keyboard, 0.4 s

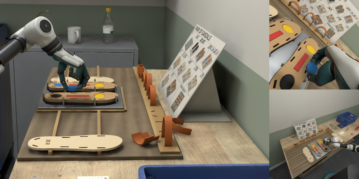R -199 431 1467, 1 100 0, 98 -1 21, 31, tips 15 24 124, 23 69 125, 6 69 124, -10 42 56, -22 42 51. Base. Camera 525, 1 29 96, 100 -3 0

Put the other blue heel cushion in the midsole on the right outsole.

> a48 f17 w21 e6 x14
